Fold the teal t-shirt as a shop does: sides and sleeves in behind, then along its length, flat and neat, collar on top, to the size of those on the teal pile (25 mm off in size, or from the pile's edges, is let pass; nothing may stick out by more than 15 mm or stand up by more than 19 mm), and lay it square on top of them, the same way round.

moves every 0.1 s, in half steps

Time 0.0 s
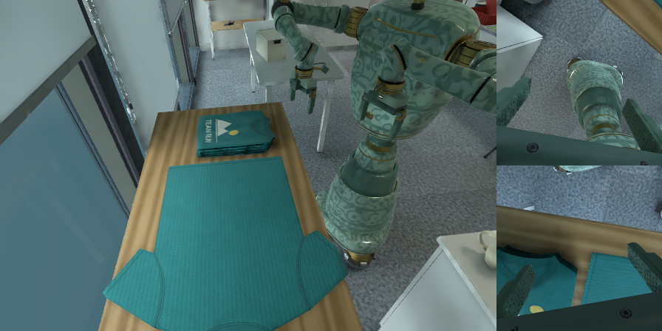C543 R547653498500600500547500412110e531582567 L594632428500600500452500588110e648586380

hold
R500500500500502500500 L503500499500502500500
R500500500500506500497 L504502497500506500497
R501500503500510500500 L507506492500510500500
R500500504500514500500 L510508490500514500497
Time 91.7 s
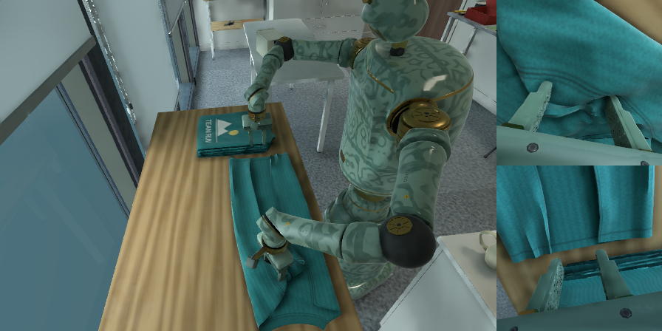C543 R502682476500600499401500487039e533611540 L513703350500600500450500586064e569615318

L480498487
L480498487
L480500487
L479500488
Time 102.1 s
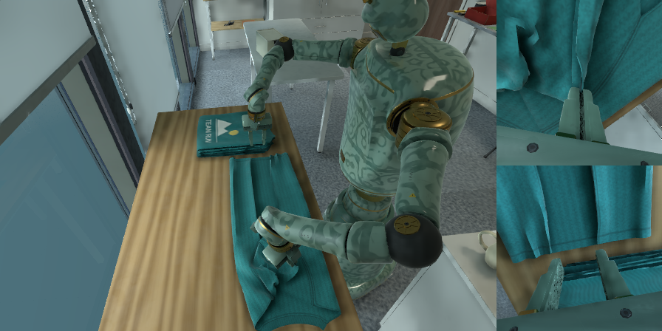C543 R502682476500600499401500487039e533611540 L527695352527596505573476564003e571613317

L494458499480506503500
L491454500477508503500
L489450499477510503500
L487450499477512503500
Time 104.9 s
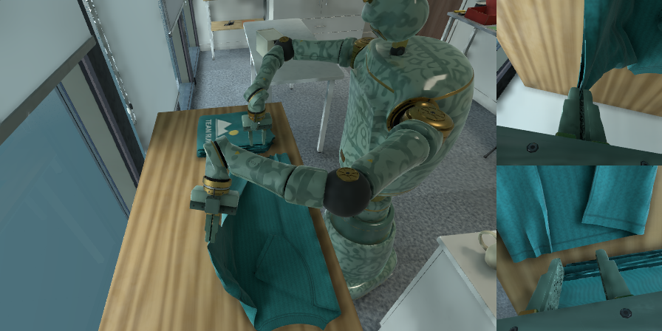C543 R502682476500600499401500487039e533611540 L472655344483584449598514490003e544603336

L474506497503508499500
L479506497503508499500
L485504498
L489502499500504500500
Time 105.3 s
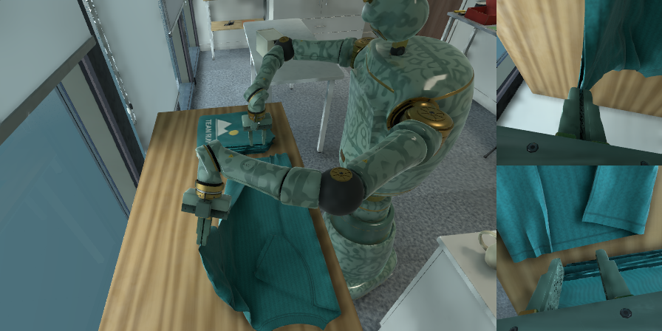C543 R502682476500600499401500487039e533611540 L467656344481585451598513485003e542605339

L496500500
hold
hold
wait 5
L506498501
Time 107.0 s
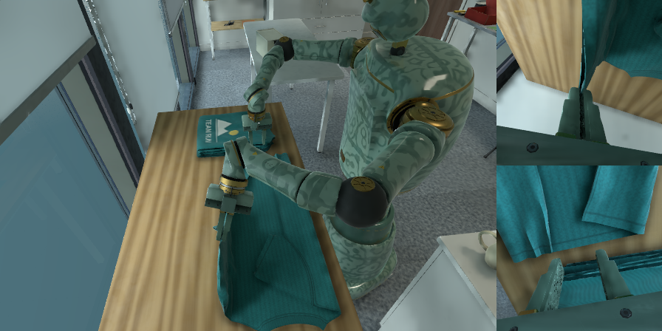C543 R502682476500600499401500487039e533611540 L481655346475581446597525492003e551603330

L558504507498488512500
L558508507499488513500
L558510507501488514500
L557514509501488514500
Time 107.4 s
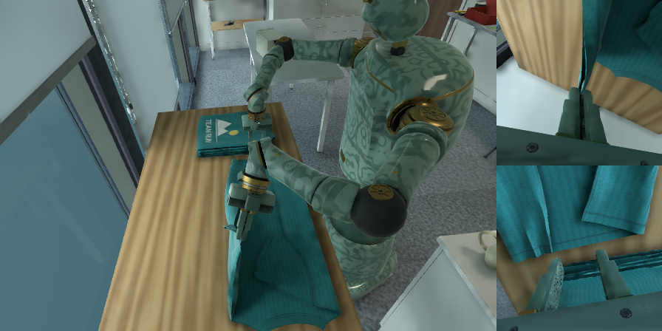C543 R502682476500600499401500487039e533611540 L491656347472578444594533499003e557603325

L555514508499488513500
L553518507501488514500
L552520506501488514500e518502487
L552524506504488514500e517502489
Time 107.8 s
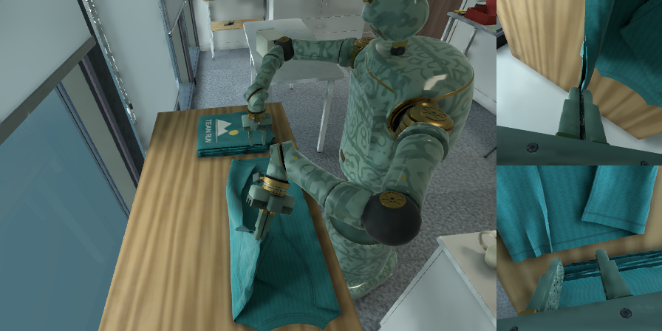C543 R502682476500600499401500487039e533611540 L504660348468575442589545508003e561604322

L549526507504490514500
L549530507504490514500
L547530506504490514500
L543528505506490515500
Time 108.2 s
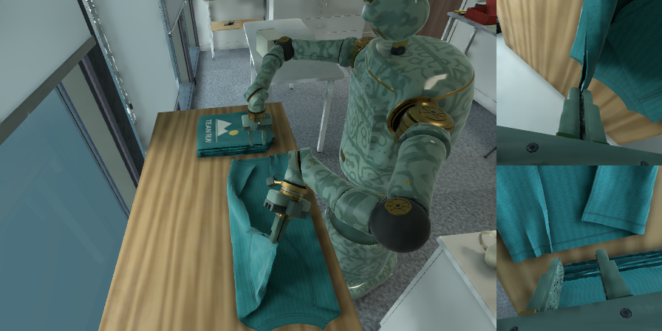C543 R502682476500600499401500487039e533610539 L514666350464573441583553516003e565606320

L538528505504492514500
L532526504503494511500
L525522505504496509500
L519516504503496506500
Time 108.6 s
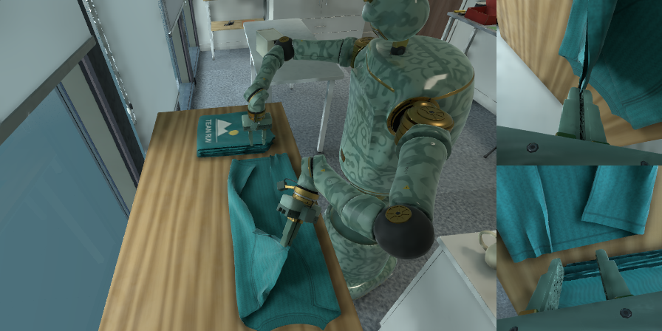C543 R502682476500600499401500487039e533610539 L521672351461571442577560522003e567609318

L512510502503498504500
L506506501
hold
hold
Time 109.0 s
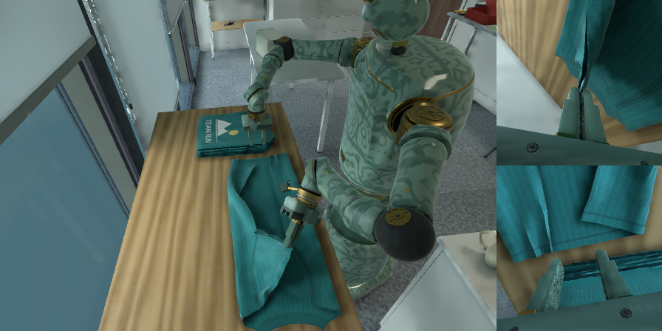C543 R502682476500600499401500487039e533610539 L522674351460572442576561523003e567610318

hold
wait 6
R498504499500502500500
R496508495500506500495
R491516491500512500500
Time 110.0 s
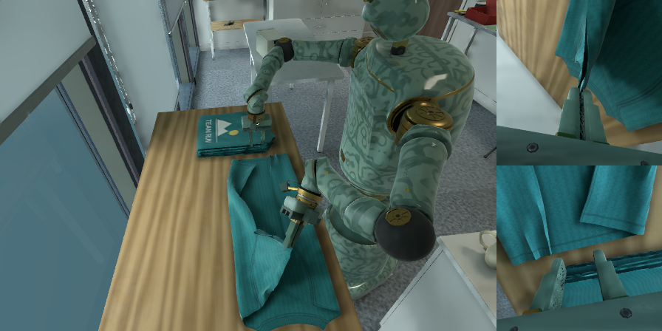C543 R501684475500600499400500490034e533611539 L522674351460572442576561523003e567610318

R488522489500518500497
R484526487500520500500
R484526487500522500496
R483526486502522501500
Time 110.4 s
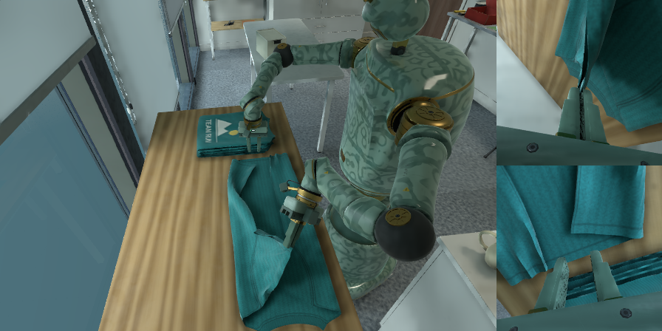C543 R498689473501600499400501506027e531615535 L522674351460572442576561523003e567610318

R484528484502522501497
R484528484500522500500
R484528487500522500497
R484526487499520502500
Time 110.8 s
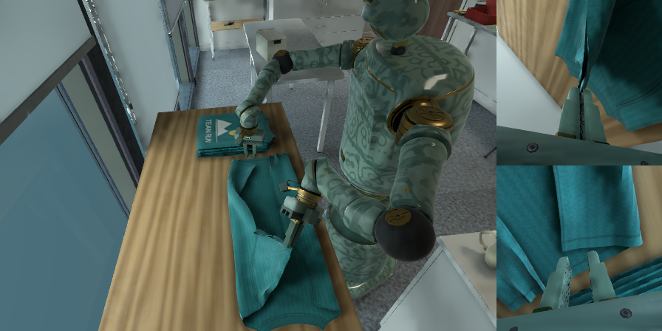C543 R494696470501600500402501522021e530620529 L522674351460572442576561523003e567610318

R486524488499518502500
R490518490499514502500
R494512494500510500500
R497510498500506500500
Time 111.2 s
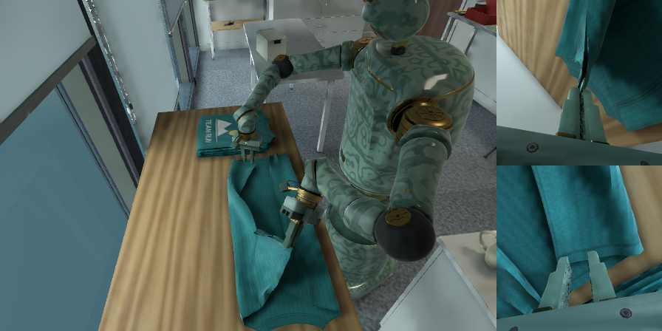C543 R492699468501600500405501531021e530623526 L522674351460572442576561523003e567610318

R500512500
R500518500
R500522500
R502520501
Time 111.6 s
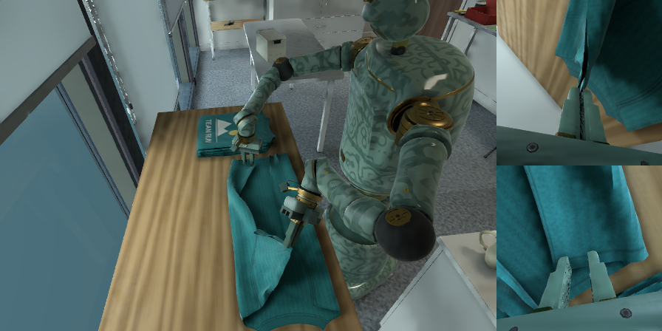C543 R492704468500600500405501531021e530625525 L522674351460572442576561523003e567610318

R502516501
R499508502500496500500
R498502503500492500497
R499498506500488500496
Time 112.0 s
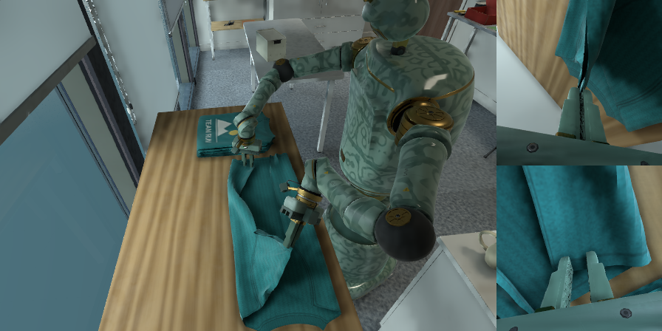C543 R492705468501600500404501528017e531627524 L522674351460572442576561523003e567610318

R497498510499484502500
R495498513499480502500
R494498515500478500500
R494500515500478500500
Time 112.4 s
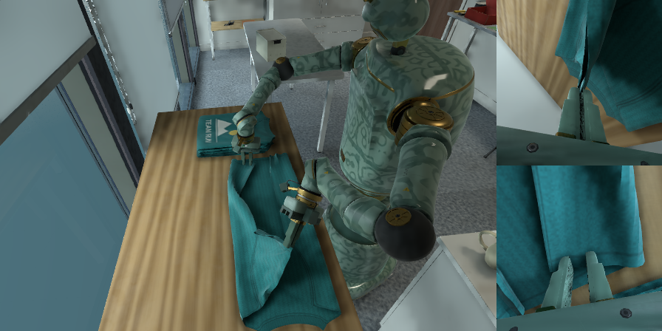C543 R491705471500600500401500513017e531626526 L522674351460572442576561523003e567610318

R496500516500478500503
R496500516500476500500
R494498515500476500500
R495498513500480500497
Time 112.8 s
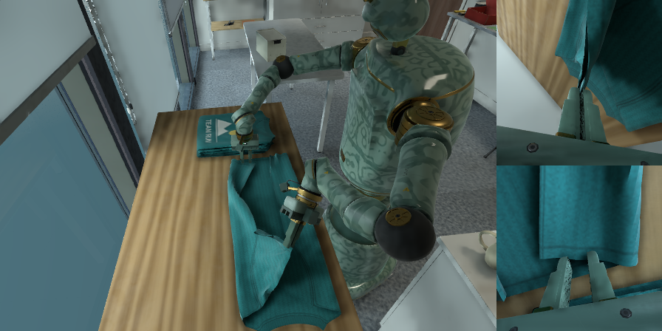C543 R490705474500600499400500496018e531625528 L522674351460572442576561523003e567610318

R496500511500482500500
R498500508500486500500
R499498506500492500500
R500498504500496500500
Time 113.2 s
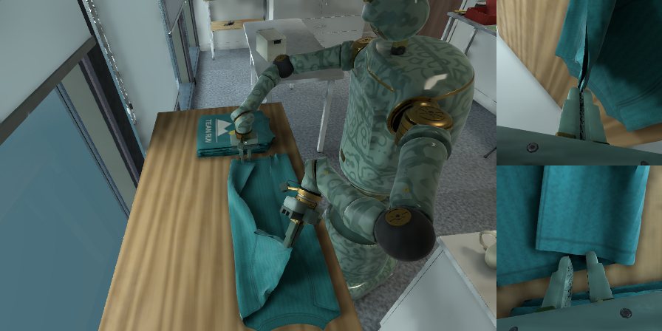C543 R489705476501600499401500488017e531624528 L522674351460572442576561523003e567610318

hold
R500500500500500500503
hold
hold
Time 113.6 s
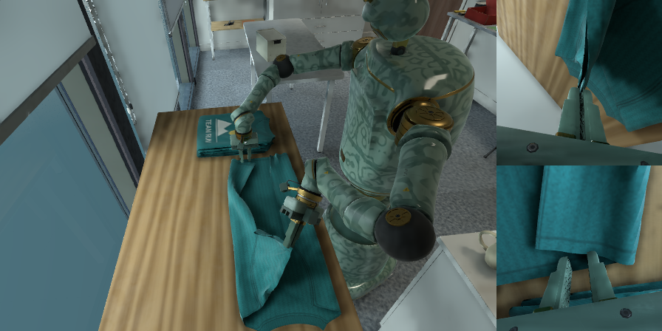C543 R489705476501600499401501487020e531624528 L522674351460572442576561523003e567610318

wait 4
L504502500501498503500
L511508501502498505500
L518518501502496508500
L524524502504496509500
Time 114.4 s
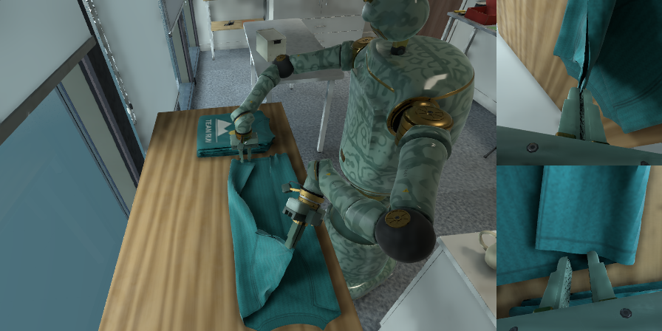C543 R489705476501600499401501487020e531624528 L524676351459571442574563525003e568612318

L526530503506496510500
L528534504506496510500
L525538505507496513500
L525538505507496513500
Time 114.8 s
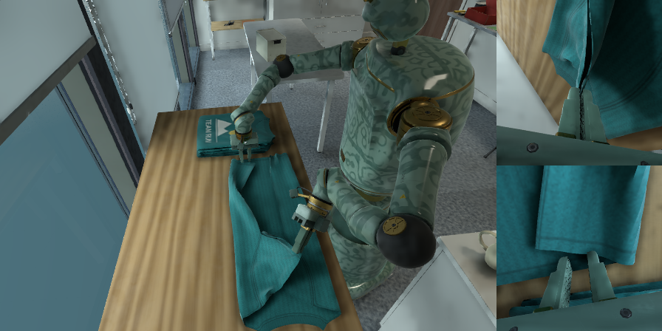C543 R489705476501600499401501487020e531624528 L529683352455570444568567530003e569616318

L523538504507496513500
L521540503508498511500
L517542503508498511500
L515542502507498513500e509530500
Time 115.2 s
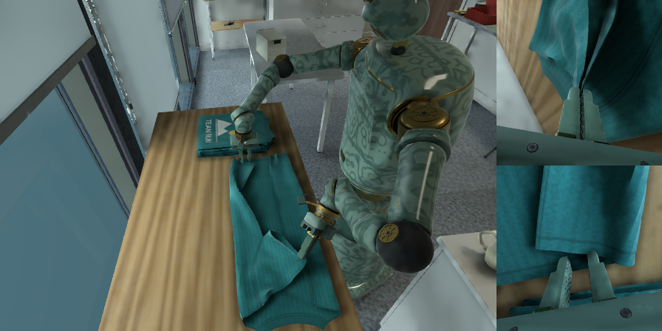C543 R489705476501600499401501487020e531624528 L533692352450568447561572535003e570621318

L511540501508498511500e513532501
L509536500506498510500e513530501
L506528501505500507500
L503518502503500506500
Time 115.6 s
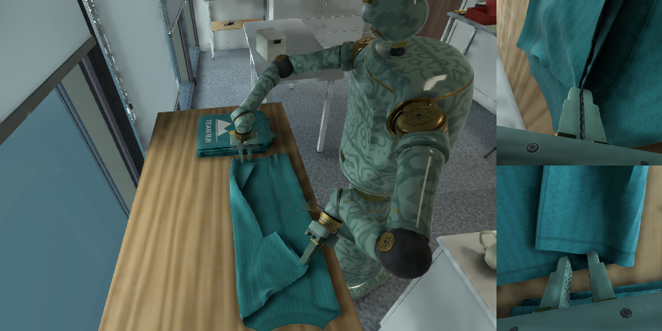C543 R489705476501600499401500487020e531624529 L535700353446567449555574539003e572627318

L502508501
hold
hold
L500498500
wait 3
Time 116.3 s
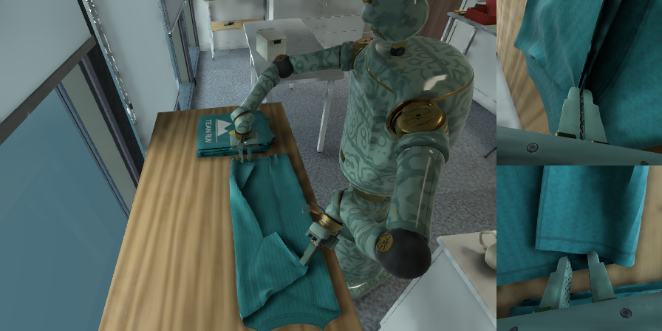C543 R489705476501600499401501487020e531624529 L535701353445566449554575539003e572627318

L500498500
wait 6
R501490498
R502482497
R503478495
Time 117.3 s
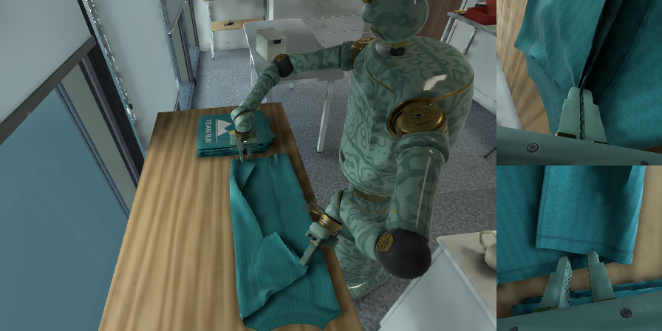C543 R489703476500600499401500487020e531623529 L535701353445566449554575539003e572627318

R505480496500502500500
R505486491500510500500
R507494488500520500500
R508498486500526500500
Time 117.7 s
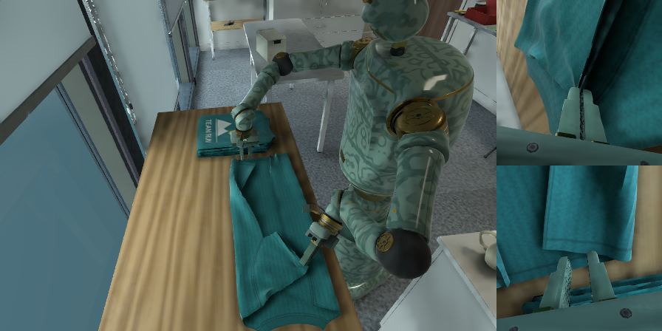C543 R490701474500600499400500495020e530622529 L535701353445566449554575539003e572627318

R506498485500528500500
R507496483500528500500
R509498484500530500500
R511506485500532500500
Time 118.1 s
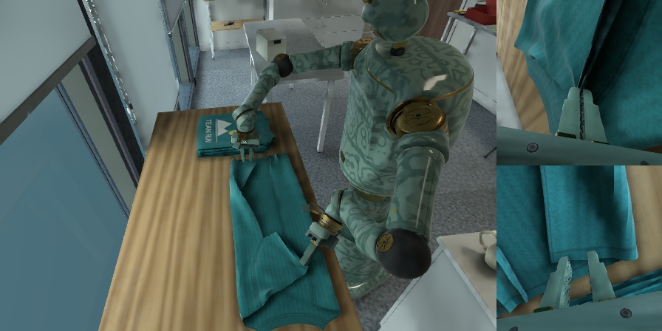C543 R491700470500600499401500516020e530623527 L535701353445566449554575539003e572627318

R510514487500532500500
R505514491500522500500
R502512497
R501510498
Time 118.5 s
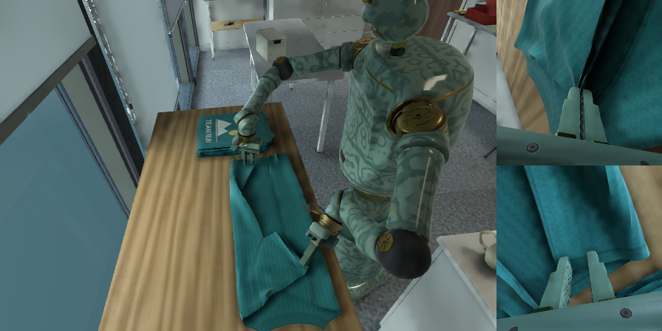C543 R492703469500600499405500531020e530625526 L535701353445566449554575539003e572627318

R502510501
R500510500
R500510500
R500506500500500500497
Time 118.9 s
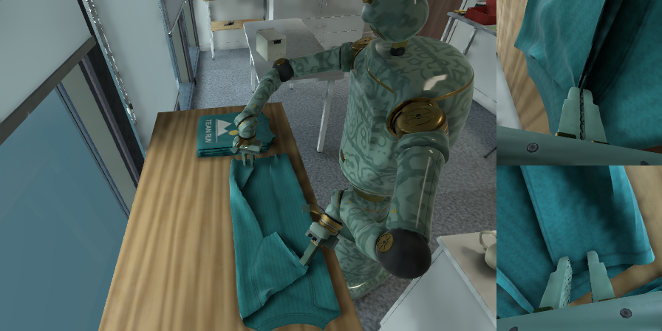C543 R492706468500600499405500531020e530627525 L535701353445566449554575539003e572627318

R502500501500500500509
hold
hold
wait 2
R498500503500496500500
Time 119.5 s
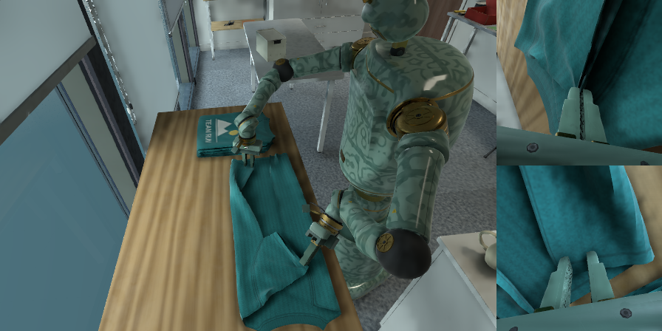C543 R493706469500600499405500531019e530627525 L535701353445566449554575539003e572627318

R499500506500490500500
R497500510500486500500
R497500510500482500500
R496500511500482500500
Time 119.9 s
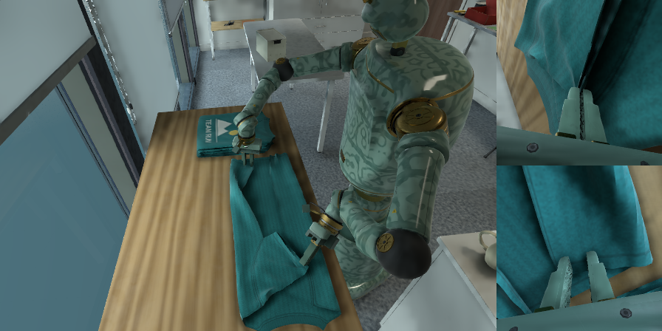C543 R492706470500600499402501522019e531626526 L535701353445566449554575539003e572627318

R496500511500482500500
R497500510500484500500
R499500506500488500500
R498500503
